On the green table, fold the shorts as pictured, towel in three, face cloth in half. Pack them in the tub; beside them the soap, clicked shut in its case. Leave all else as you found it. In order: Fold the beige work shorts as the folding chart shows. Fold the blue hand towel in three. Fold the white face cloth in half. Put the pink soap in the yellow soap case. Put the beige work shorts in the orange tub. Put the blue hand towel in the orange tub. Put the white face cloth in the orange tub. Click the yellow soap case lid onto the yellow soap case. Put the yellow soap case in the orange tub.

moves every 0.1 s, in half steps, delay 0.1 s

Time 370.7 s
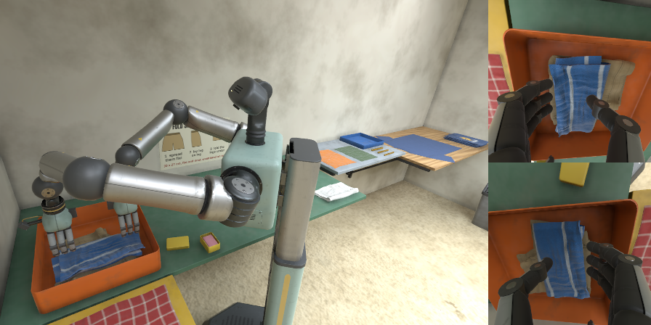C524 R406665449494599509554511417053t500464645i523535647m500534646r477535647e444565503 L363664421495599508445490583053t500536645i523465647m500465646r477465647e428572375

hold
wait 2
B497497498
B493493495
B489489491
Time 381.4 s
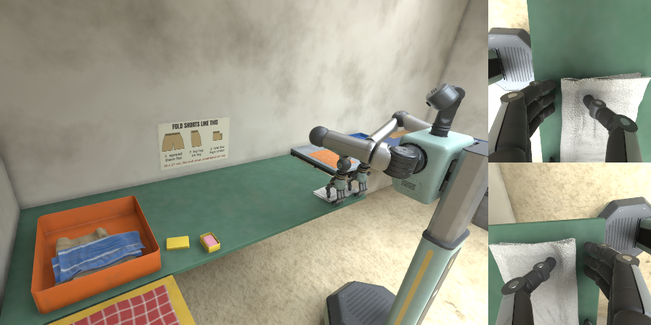C524 R695702608496600506555507417042t500470645i523530646m500530646r477529646e748587636 L651701582496600505445493584042t500530645i523471646m500470646r477470646e602593542

R497504503t500521493i500488497m500488497r500488497 L497506503t500479493i500512498m500512498r500512498
R498504502t500515495i500490498m500490498r500490498 L498506502t500480492i500512497m500512497r500512497
R500502500t500515495i500490498m500490498r500490498 L498504500t500484495i500511498m500511498r500511498
R500500500t500510497i500492499m500492499r500492499 L498502500t500491498m500508499
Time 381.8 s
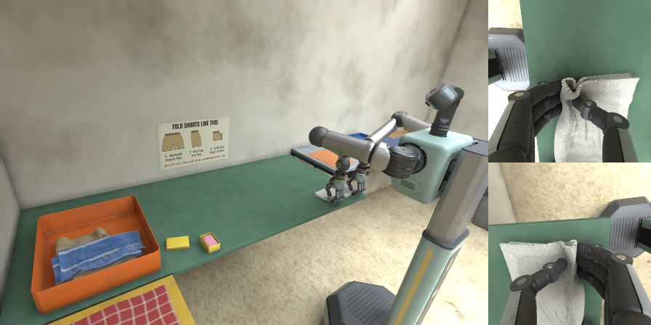C524 R694703609496600506555507417011t500489639i523518644m500518644r477517644e748588636 L650702583496600505445493584010t500510638i523483644m500482644r477483644e602594542

R500498502t500506499i500494500 L498500500t500497501r500504500
R497500503t500503501m500494500 L498500502t500500502i500502501m500504500r500502501
R497500503i500498501r500498501 L497502503t500502502i500500501m500503500
R497500503t500504500i500497500m500493499r500497500 L497502503t500501502i500501501m500504500
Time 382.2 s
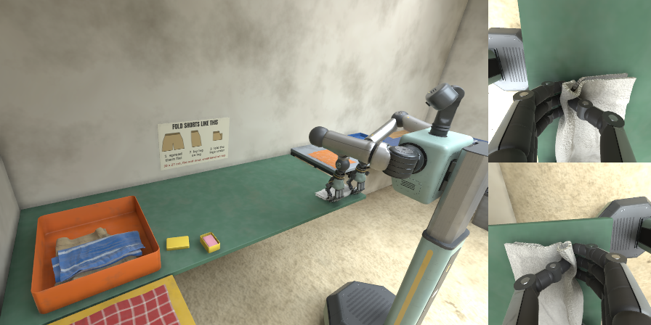C524 R693703610496600506555507417006t500492639i523512644m500516645r477512644e748588636 L650702584496600505445493584005t500507639i523488644m500484645r477486644e602594542

R497502505r500496500 L497502503
R497502505t500507498i500495499m500491498r500494499 L495504503t500499501i500502500m500505500r500503500
R497502503t500508497i500495499m500490498r500494499 L495504505t500492497i500506498m500509497r500507498
R497502503t500510496i500494499m500488497r500493498 Lt500490496i500507498m500511497r500508498
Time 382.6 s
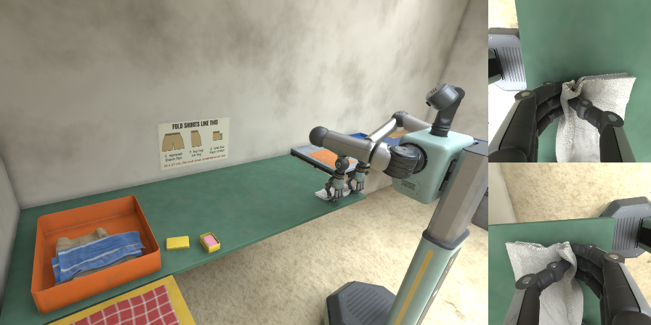C524 R693702611496600506555507417006t500493640i523511644m500516646r477511645e748588636 L650702584496600505446494584005t500507640i523489645m500484645r477487645e602594542

R497502503t500512494i500493498m500487496r500492497 L495504503t500488494i500508497m500512496r500509497
R497504503t500513494i500493498m500486496r500492497
Rr500492497 L498504502i500505498m500513496
Lt500489494
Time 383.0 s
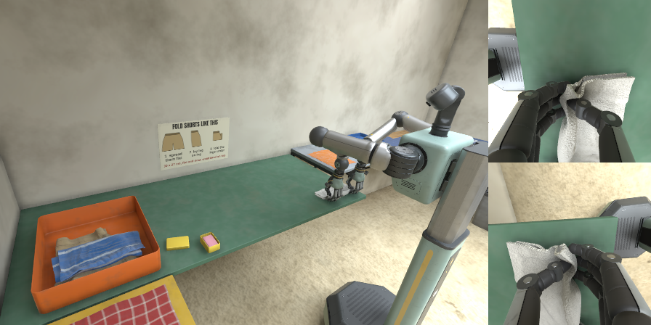C524 R692702611496600506555507417005t500494641i523507644m500516646r477509645e748588636 L649702585496600505446494584003t500505640i523494643m500485645r477491644e602594542

Rt500513493i500495498m500485495r500492497 L498504500r500506498
Li500504499
Lt500488494
hold
Ri500495498 Lm500514496
Li500504498r500507497
R500502502
R500496502500504500500 L498498500502504500500
R502490502502508500500t500514493i500495498 L498490500502506500500r500507498
R502482500502506500500m500485495 L498482500t500488494
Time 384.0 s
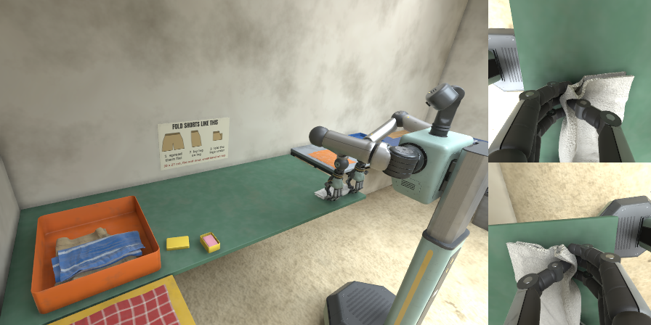C524 R692702612496600505553507416004t500494641i523506644m500516646r477508645e748587636 L649701585496600506447493585002t500505640i523495643m500485646r477492644e602593542

R500476498 L498476498500502502500i500504498m500514495
R500474498i500495498 L498474498t500487493
R500472500m500484495r500492497 L498472500i500505499m500515495r500506498
R498470500502502500500 L498470500502500500500e499476496
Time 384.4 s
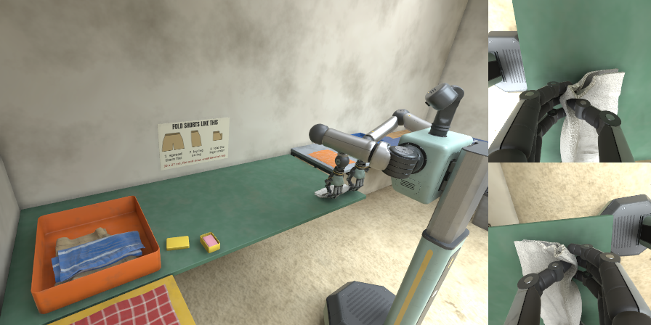C524 R692697612496600506552508415004t500494641i523506644m500516647r477508644e749585636 L649696586496600506448493585002t500505641i523495643m500485646r477494644e602590541

R498468500t500515492i500494498 L496468501
R498466502e503474497 L493466503t500486493
R496464501m500484494 L493464503502502500500i500504498m500515495
R494462501502502502500r500492497 L491462502
